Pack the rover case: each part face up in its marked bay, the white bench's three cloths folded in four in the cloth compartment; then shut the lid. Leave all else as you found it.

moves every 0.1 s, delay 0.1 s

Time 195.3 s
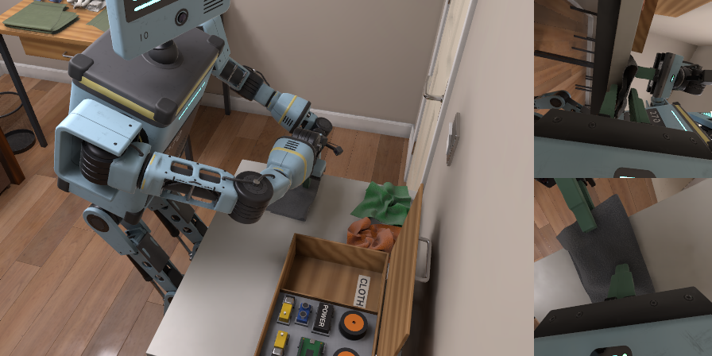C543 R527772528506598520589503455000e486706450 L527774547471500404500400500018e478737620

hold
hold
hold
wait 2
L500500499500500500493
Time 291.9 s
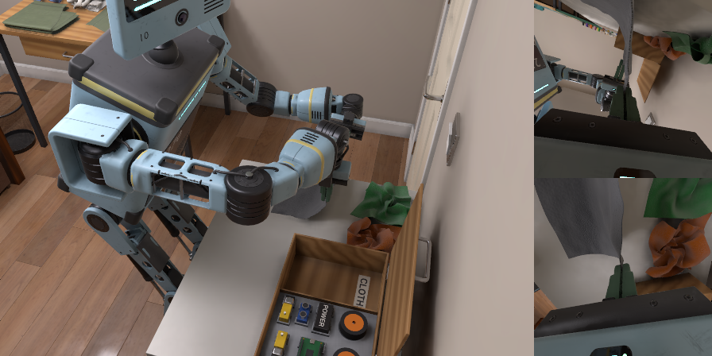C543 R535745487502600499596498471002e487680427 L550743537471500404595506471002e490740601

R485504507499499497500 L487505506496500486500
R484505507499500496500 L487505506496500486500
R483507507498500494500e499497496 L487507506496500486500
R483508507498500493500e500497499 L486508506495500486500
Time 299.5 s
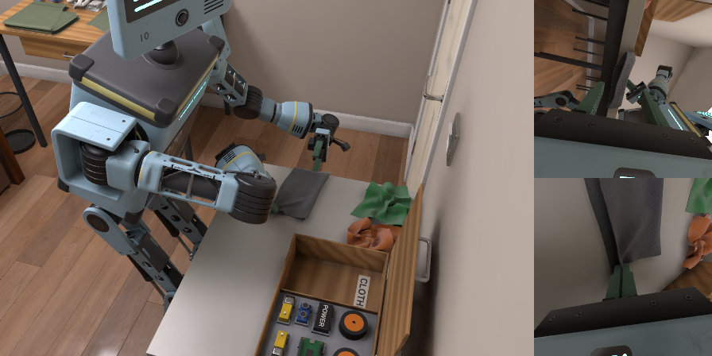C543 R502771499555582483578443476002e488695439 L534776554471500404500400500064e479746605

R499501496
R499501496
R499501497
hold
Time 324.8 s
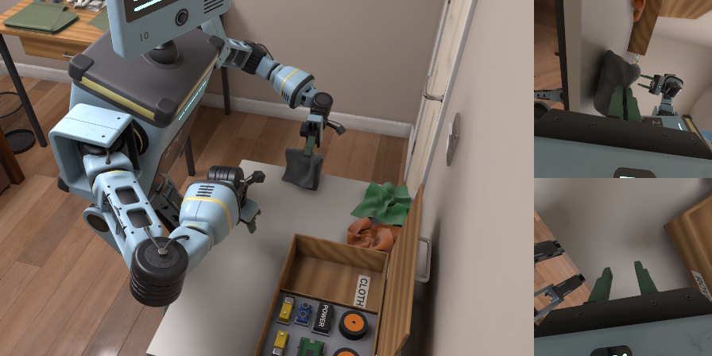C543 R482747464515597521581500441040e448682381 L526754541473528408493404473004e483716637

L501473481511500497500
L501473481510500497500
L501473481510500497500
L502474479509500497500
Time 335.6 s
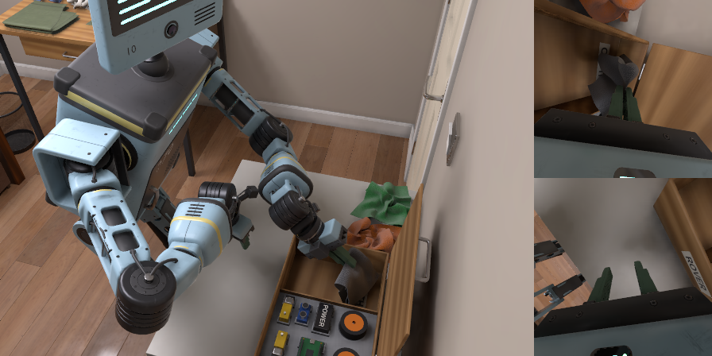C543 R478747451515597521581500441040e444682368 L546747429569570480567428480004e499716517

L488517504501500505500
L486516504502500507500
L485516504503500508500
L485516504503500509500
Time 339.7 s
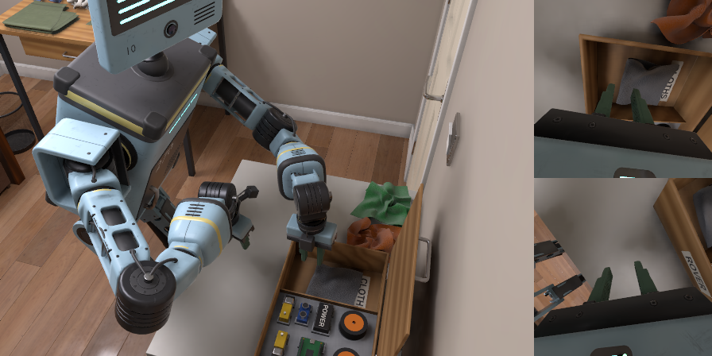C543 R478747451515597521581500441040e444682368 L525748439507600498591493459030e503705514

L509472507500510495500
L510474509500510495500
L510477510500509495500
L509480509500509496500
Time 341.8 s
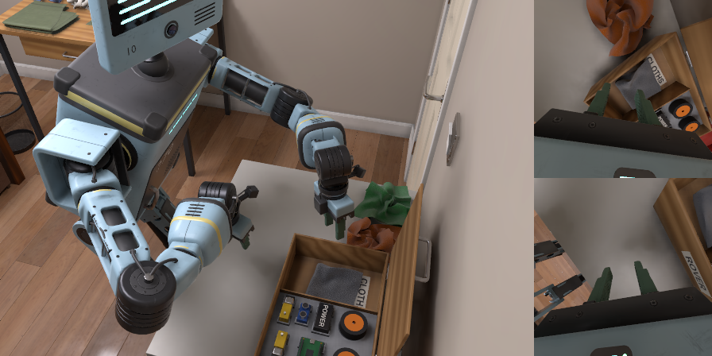C543 R478747451515597521581500441040e444682368 L539739452507600495534493406044e514697528

L508506508502517502500
L508506508502517502500
L508506508502517501500
L508507508502517501500
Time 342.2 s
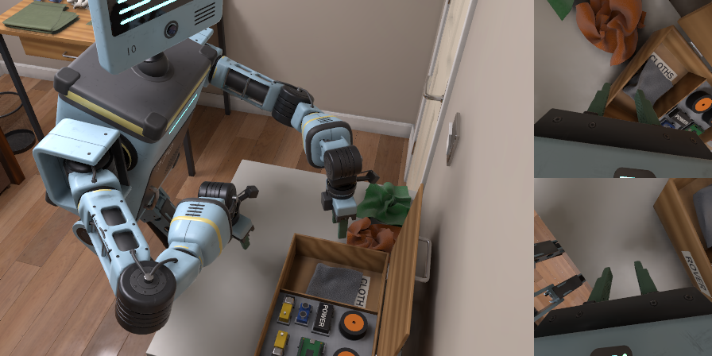C543 R478747451515597521581500441040e444682368 L542742455503600497508497400044e515697529

L507507507502517502500
L507505506502515502500
L505503505502511501500
L503503503501507500500
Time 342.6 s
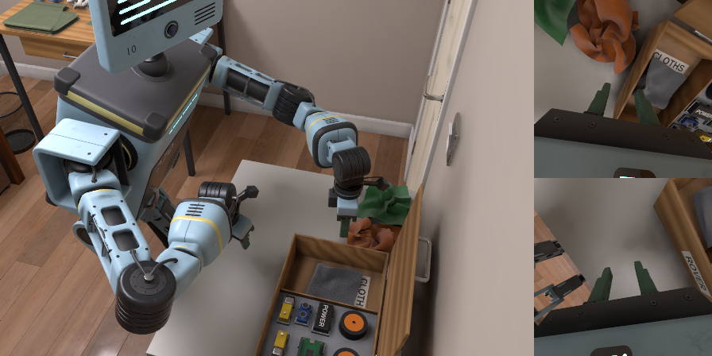C543 R478747451515597521581500441040e444682368 L546744459500600499484499401044e515696529

hold
L501501501500501500500
hold
L500500500
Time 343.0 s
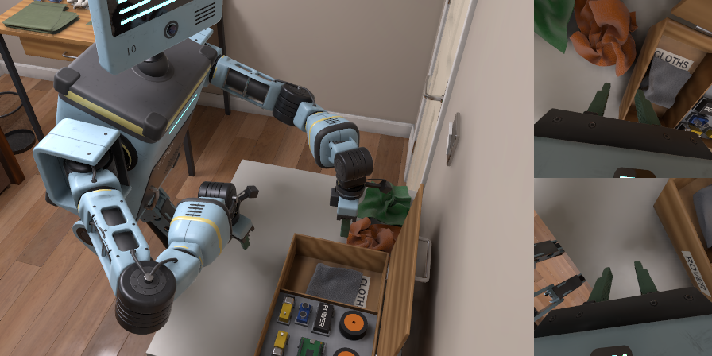C543 R478747451515597521581500441040e444682368 L546745459500600500479500402044e515696529

hold
hold
R500500500500500500503 L498498504499502500500
R501499500500501500500 L497497509497505500500
R502498500 L495495517494509500500e509505533
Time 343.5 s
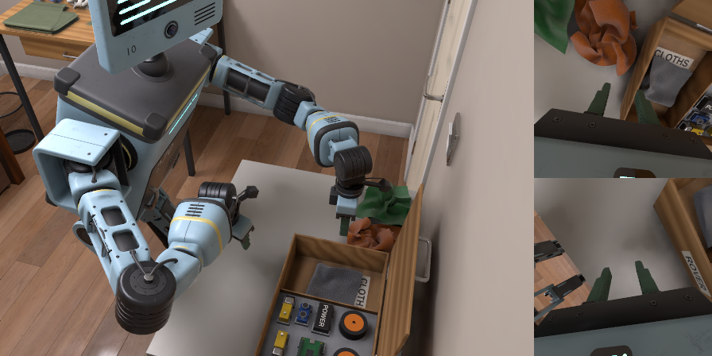C543 R478747451516597521580500440043e444682368 L545744461500600498476498403044e516698533

R502498499499502500500 L493493524492512501500
R502498499499502501500 L492491528490514501500
R502498499500502501500 L491492528490514500500
R502497499500502500500 L491491528490515500500
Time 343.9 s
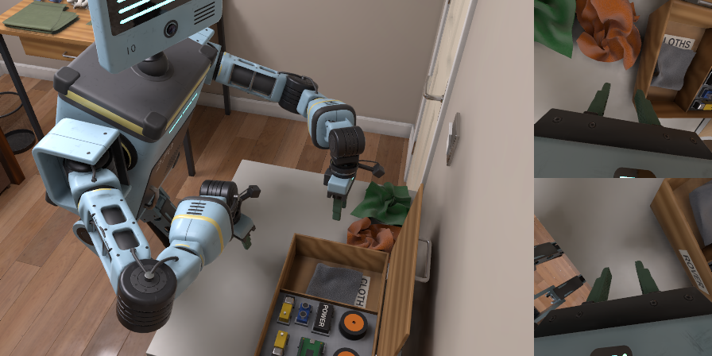C543 R479746451515597520579500438043e445681368 L542741472498599484457485411044e519701553

R502498499500503500500 L491491528490515501500
R502498500 L491491528490514501500
R503497500499502501500 L491492527489514500500
R505497500499503501500 L492494524488513499500
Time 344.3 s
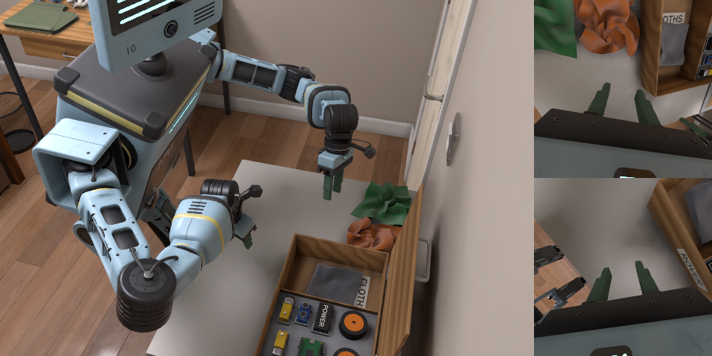C543 R480745450515597519576500435043e445680368 L538737485493595469439471427044e518705572

R507497500499503500500 L492497521488512497500
R509497500499503500500 L492499518487511496500
R510497500499504501500 L493500517485510496500
R510497501499504501500 L493501517485509496500
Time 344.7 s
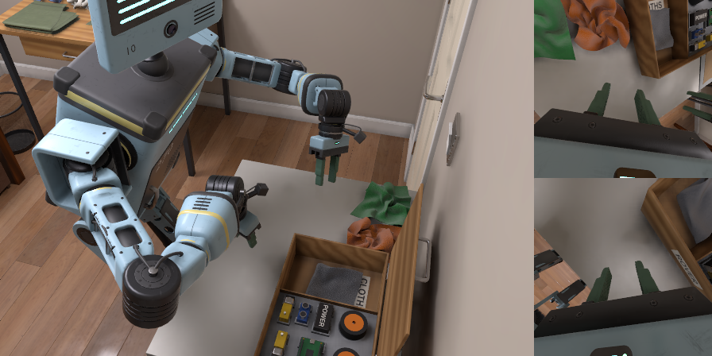C543 R484744450516597516573500431043e448679370 L535736493491587451426461445044e512710588

R510497501499503501500 L493501517485509496500
R509498500499503501500 L493500516485509496500
R510498500499503500500 L493500516485509496500
R510497501499503500500 L492500517485509496500
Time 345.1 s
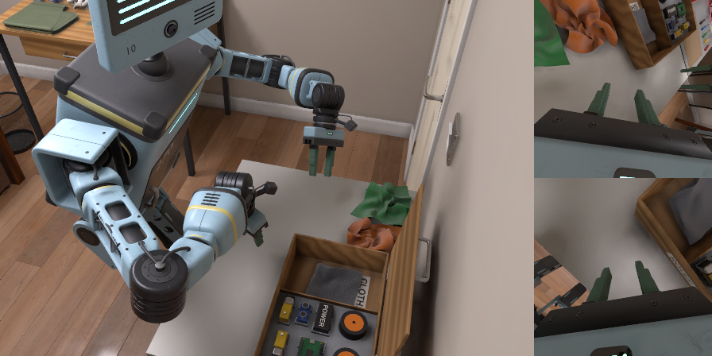C543 R488742451515598514569500428043e451679372 L531736500488574434417456466044e503714602

R510497501499504501500 L492500517485509495500e478502527
R509497501499504501500 L492500517485510495500
R510497501498503501500 L492499517485510496500
R510497500498503501500 L492500518485509496500
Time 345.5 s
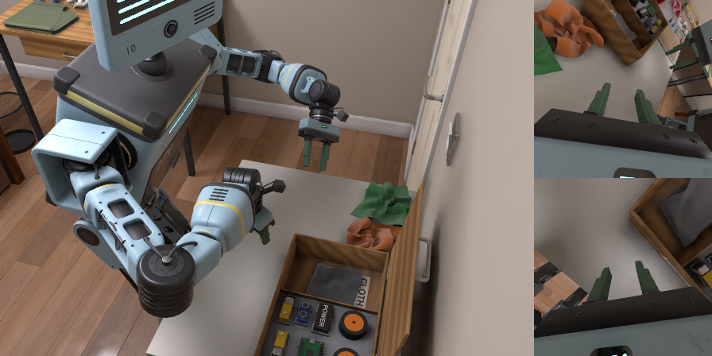C543 R492741451515598512565499424043e454678374 L528736508481558421411456489044e493715613

R511497501499504500500 L492500518485509495500
R514498502499504500500 L492500515485508495500
R516499502499504501500 L493500511485506496500
R511499501 L496500506490503497500
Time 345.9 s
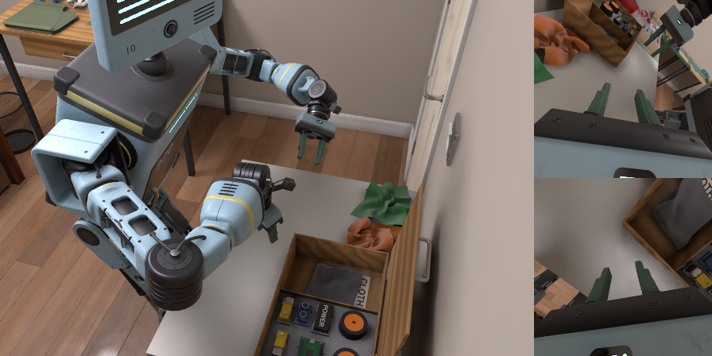C543 R498740452514599509561499421043e458677377 L524735515475540412408462509044e484718618

R503500500500501500500 L498500502
R500500500 L499500500
hold
R502500501e501496500 L500500500499501500500
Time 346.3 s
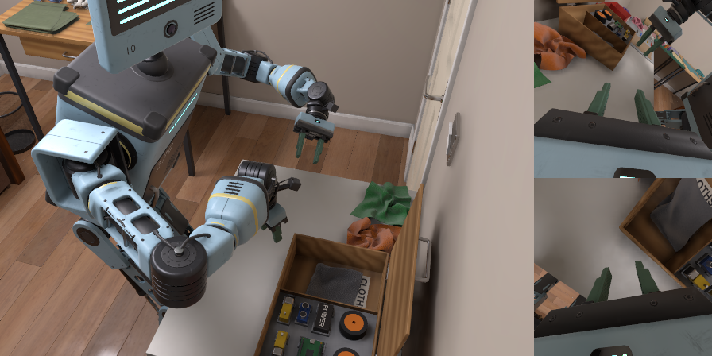C543 R499740452514599509560499420043e459677377 L524735515475538411407464510044e483719619

R512501503500503500500 L498500502493501498500
R524501504500505500500 L494500504486501496500
R529501505499506501500 L492501505483501495500
R530501506499507501500 L493501504483501495500
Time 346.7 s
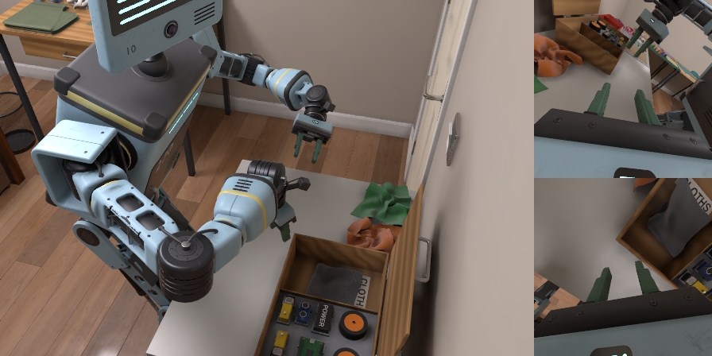C543 R508740453514599508555499416043e463677382 L522735517475523406406471518044e477724619

R530501506500507500500 L493500504483501495500e482518495
R530501506500507500500 L492500505482501494500e482518493
R530501506499506500500 L492500505482501494500
R530501506499506500500 L492500505483501495500
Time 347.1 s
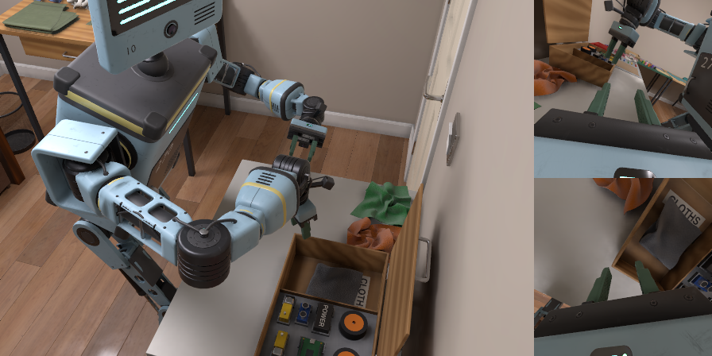C543 R521741456514599505546499411043e470677390 L518735519475499403404485525044e469732616

R530502506499507500500 L492500505483501495500
R530502506499507500500e514499521 L492500505484501495500
R527503506498506500500 L494500505487501497500
R524505505497505499500 L496500503491500498500
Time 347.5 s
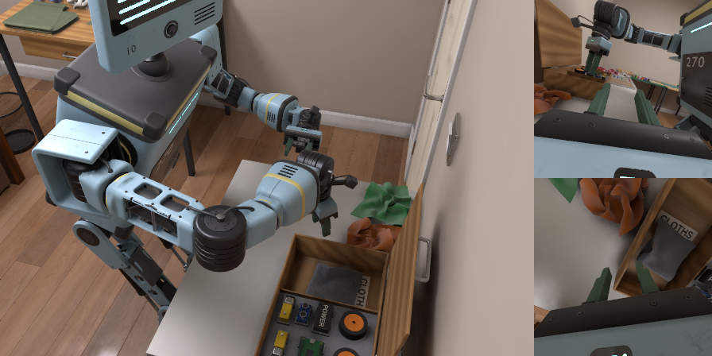C543 R534742459513599502537497407043e477678399 L515735521473478406404497528044e463740610

R522508505497504498500 L498500501495500498500
R520510505496504498500
R519511506495504498500
R519511507495503498500
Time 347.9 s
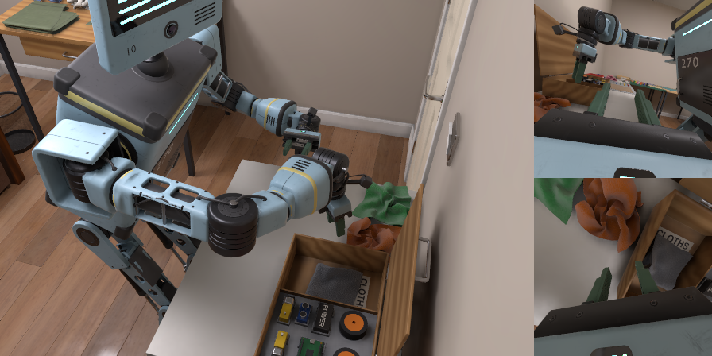C543 R543746461515599495531491405043e481680409 L515735522473474407404500528044e462741608

R518510506495503498500
R518510505495504498500
R518510506495504498500
R517509506496503498500
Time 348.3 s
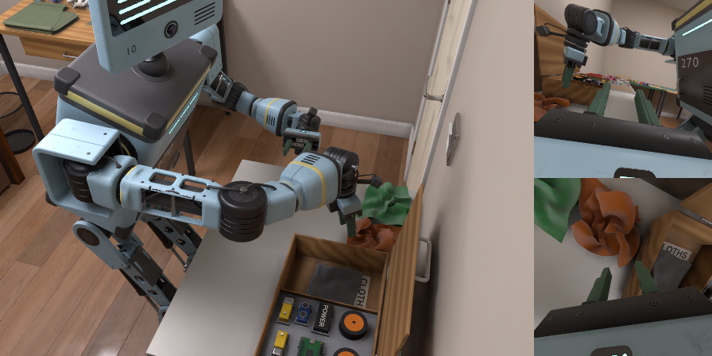C543 R551750464517598487525483405043e485683420 L515735522473474407404500528044e462741608

R513507504497502498500
R508504502498501499500
R503502501
R501501500
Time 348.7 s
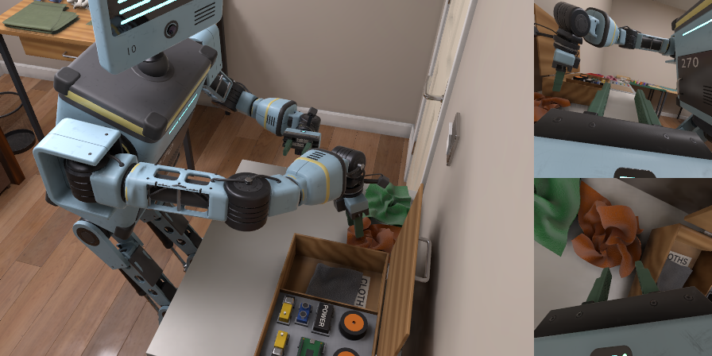C543 R555752465518597484523480405043e486684427 L515735522473474407404500528044e462741608

hold
hold
hold
R500501500500500500495
R501503499
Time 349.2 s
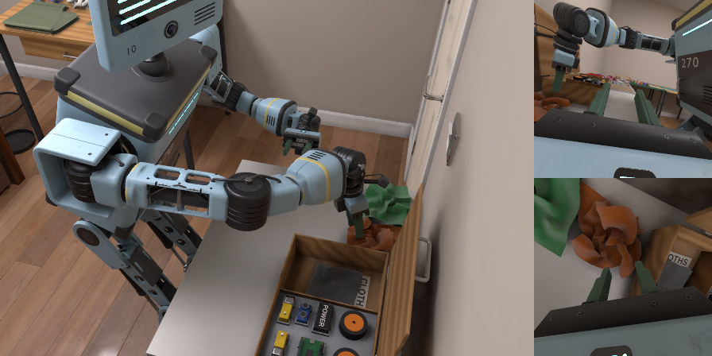C543 R555753465518597484523480405042e486685427 L515735522473474407404500528044e462741609

R501505499
R501506498
R501506498
R501505498
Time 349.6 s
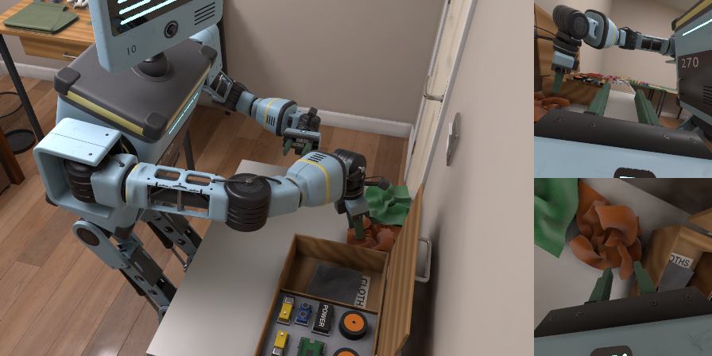C543 R556755464518597484523480405038e486686427 L515735522473474407404500528044e462741609

R501505499e500499502
R501505498
R501505498
R500506498
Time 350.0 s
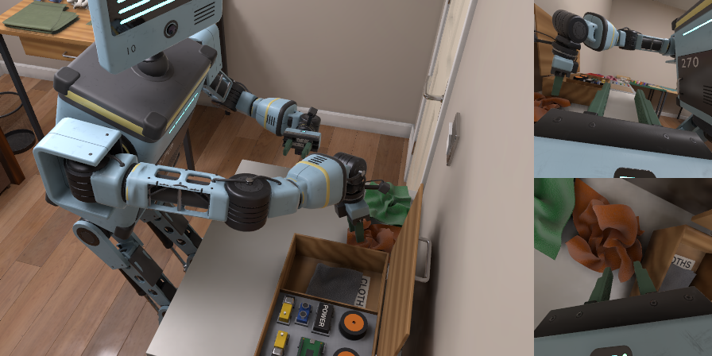C543 R556757463518597484523480405038e486686428 L515735522473474407404500528044e462741608

R501505499
R501505499
R501506499
R501506498
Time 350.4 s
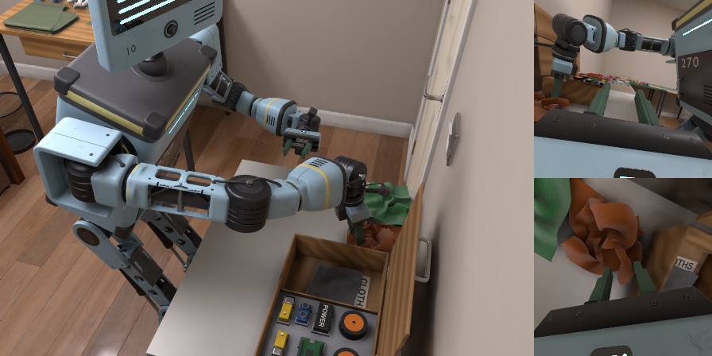C543 R556759463518597484523480405038e486688428 L515735522473474407404500528044e462741608

R501505498499500500497
R501505498
R501505499
R502505499
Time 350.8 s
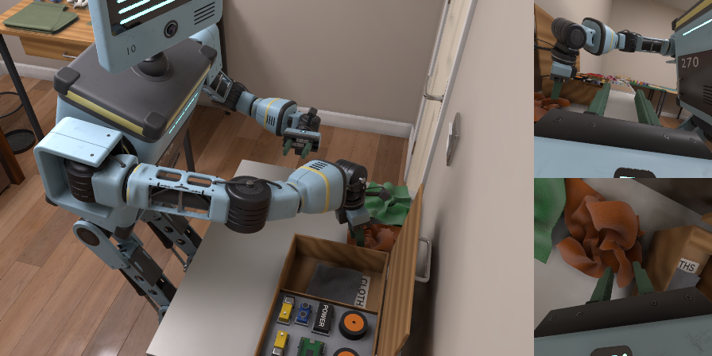C543 R557762462518597483523479405035e486689429 L515735522473474407404500528044e462741608

R501505499
R501506499
R501505499
R501505500
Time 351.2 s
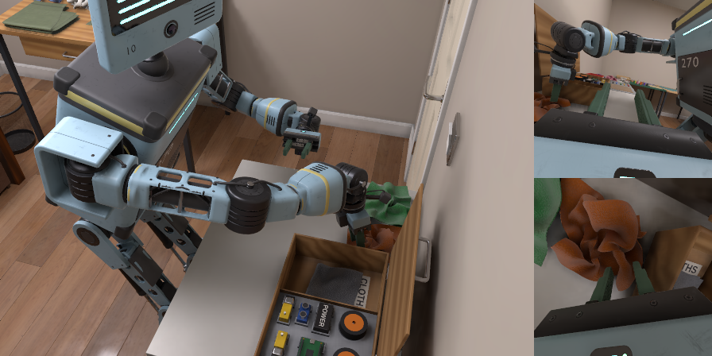C543 R558764461518597483523479405035e486691430 L515735522473474407404500528044e462741608

R501505499
R501505499
R501505499
R501504499
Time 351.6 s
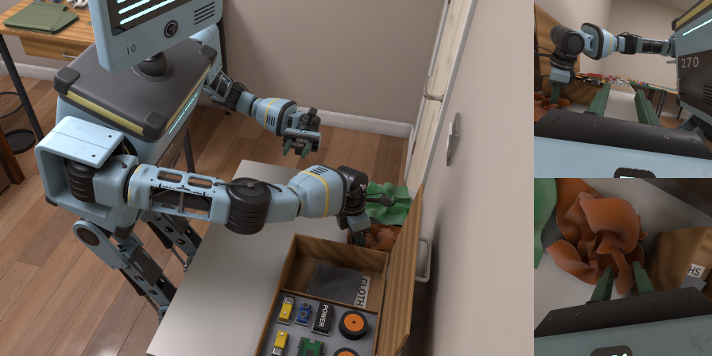C543 R558767461518597483523479405035e485693431 L515735522473474407404500528044e462741608

hold
hold
hold
R500500500500500500465
hold
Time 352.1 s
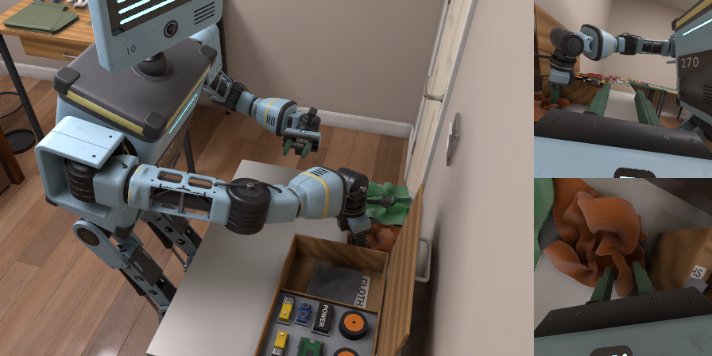C543 R558767461518597483523479405035e485693431 L515735522473474407404500528044e462741608

hold
hold
hold
hold
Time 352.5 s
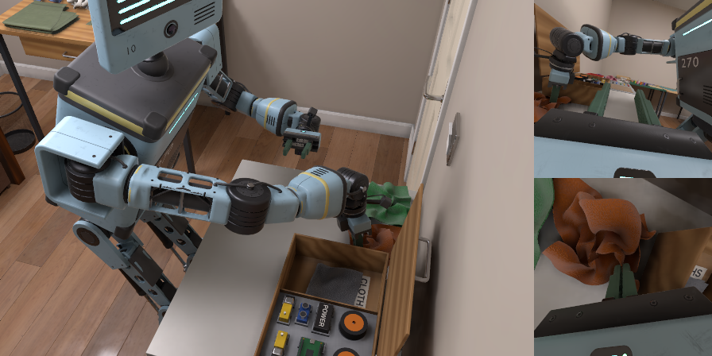C543 R558767461518597483523479405002e485693431 L515735522473474407404500528044e462741608

hold
hold
hold
R499497501
R499494502
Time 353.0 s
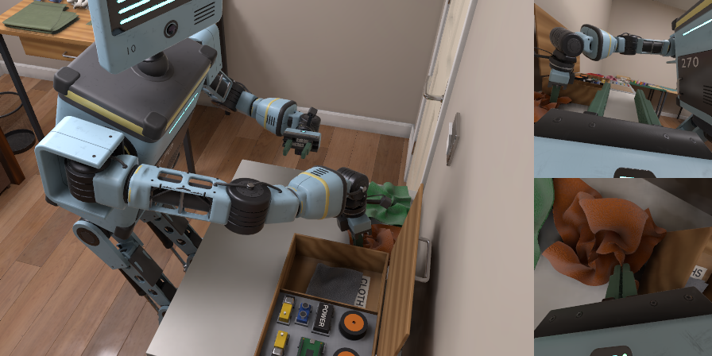C543 R558767461518597483523479405002e485693431 L515735522473474407404500528044e462741608

R499488503
R498484504501501500500
R497480504
R497480505
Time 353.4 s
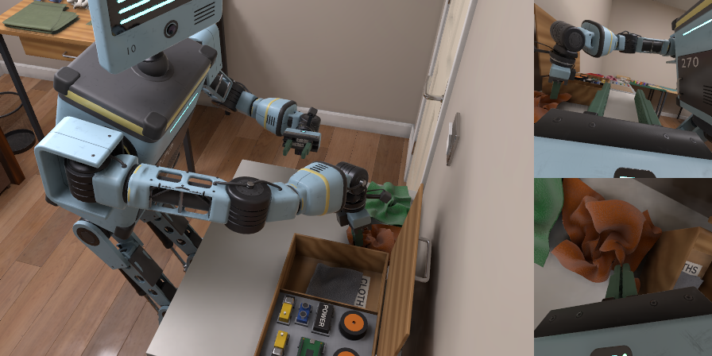C543 R558762462518597483522479405002e486690429 L515735522473474407404500528044e462741608

R497479506e501485497
R497478506501501499500e501484495
R495475506503502499500e501485491
R492472507504503500500e500485489
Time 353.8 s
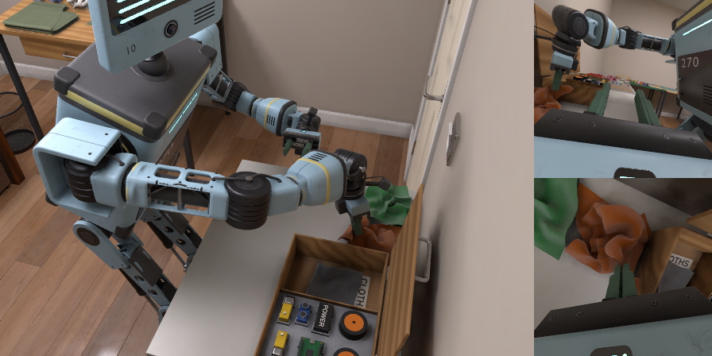C543 R556752465519597484521480404002e486682426 L515735522473474407404500528044e462741608

R491467509506505501500e498483488
R490465510508506501500
R489465510508506500500
R488465510508507500500
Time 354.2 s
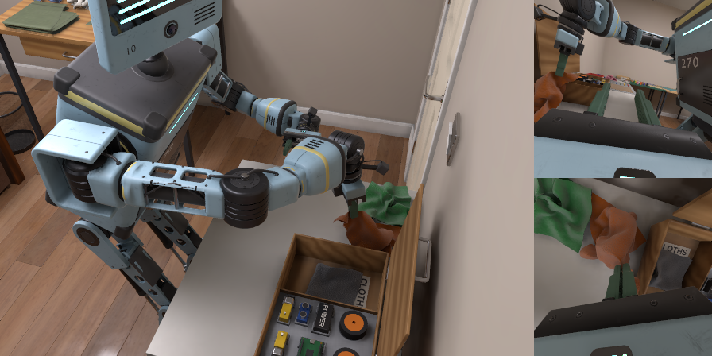C543 R552737469518598493514490401002e485675420 L515735522473474407404500528044e462741608

R487465510507507501500
R485466509506506501500e496482490
R481468508504505501500
R479469507503505501500
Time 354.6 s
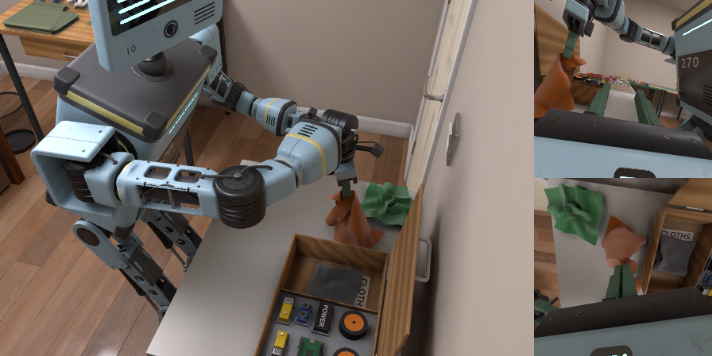C543 R545722473517598500504500400002e483668415 L515735522473474407404500528044e462741608

R477470507501506501500
R477470507501506502500
R477470507501505502500
R476471507501505502500e495480497
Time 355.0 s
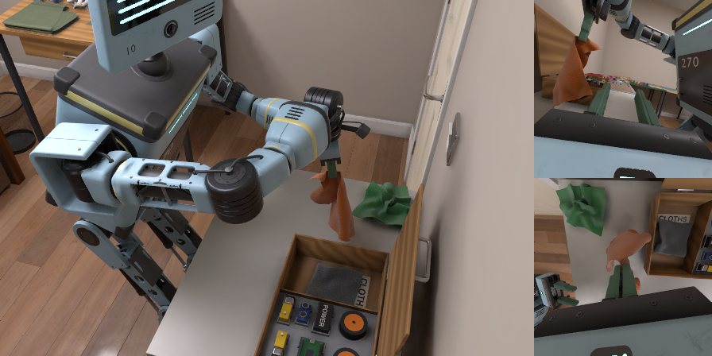C543 R535708476516599501496502400002e481661413 L515735522473474407404500528044e462741608

R475471507501506502500e495480498
R474473507501506502500
R471476508501506502500
R469479508500506503500
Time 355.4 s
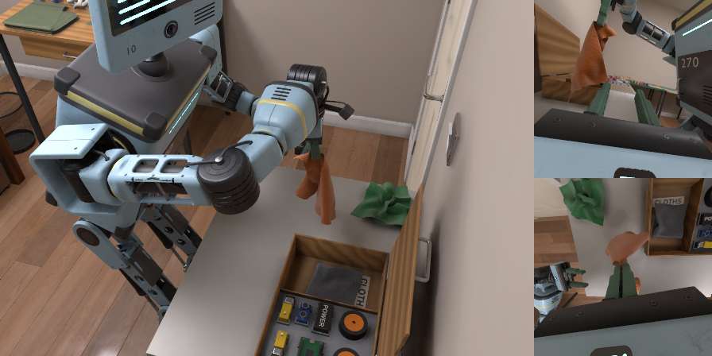C543 R524696480514599501487503401002e479653412 L515735522473474407404500528044e462741608

R468480508500507503500
R467481508501507503500
R468482507501506503500e494485499
R471484506500506503500
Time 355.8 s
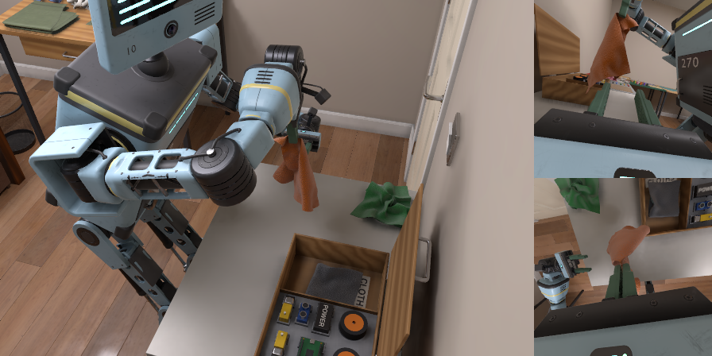C543 R509687483510599501477503403002e477647411 L515735522473474407404500528044e462741608

R479488505500505503500
R487493504
R494497502
hold
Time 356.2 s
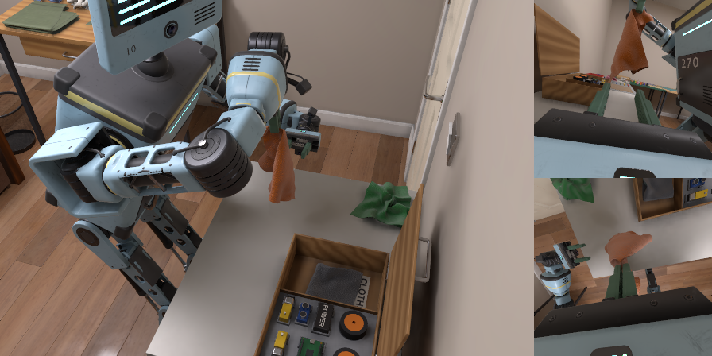C543 R501683485507600500472503404002e476644412 L515735522473474407404500528044e462741609

R499500500501501500500
hold
R500500500500500500500
hold
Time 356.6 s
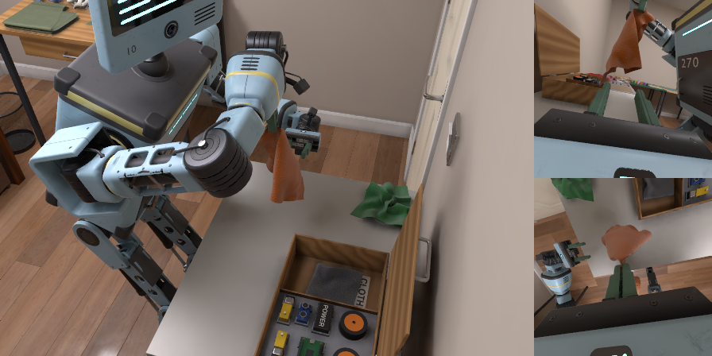C543 R500683485507600501471503404002e476645412 L515735522473474407404500528044e462741609

hold
hold
hold
hold
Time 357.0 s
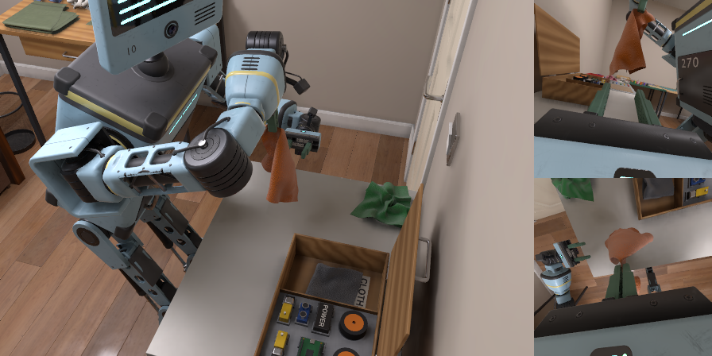C543 R501683485507600501471503404002e476645412 L515735522473474407404500528044e462741609

hold
hold
hold
hold
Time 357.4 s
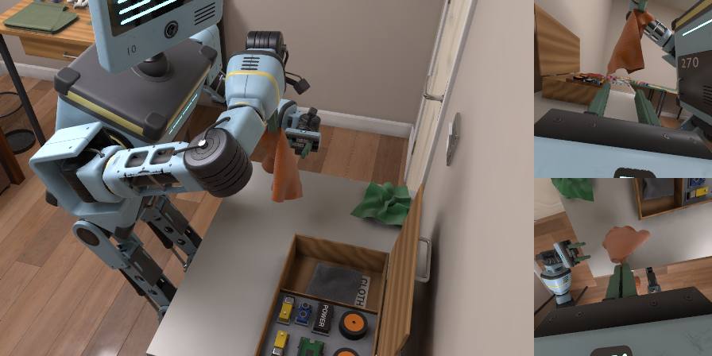C543 R501683485507600501471503404002e476645412 L515735522473474407404500528044e462741609

hold
hold
hold
hold
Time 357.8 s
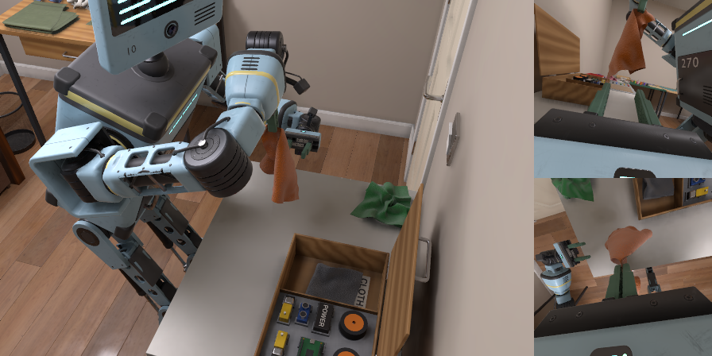C543 R501683485507600501471503404002e476645412 L515735522473474407404500528044e462741609

hold
hold
hold
hold
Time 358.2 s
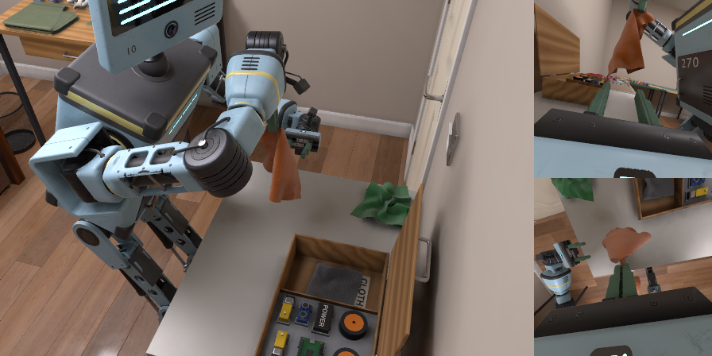C543 R501683485507600501471503404002e476645412 L515735522473474407404500528044e462741609

hold
hold
hold
hold
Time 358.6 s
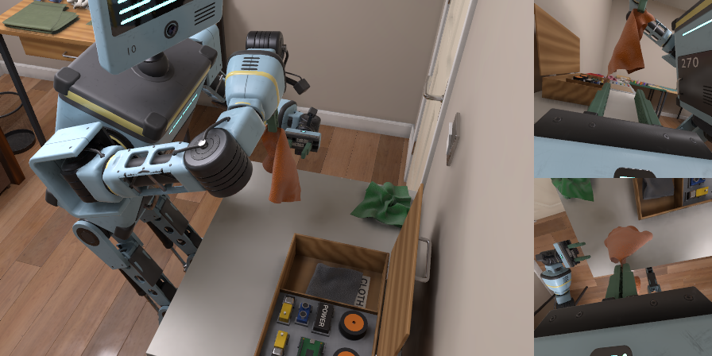C543 R501683485507600501471503404002e476645412 L515735522473474407404500528044e462741609

hold
hold
hold
hold
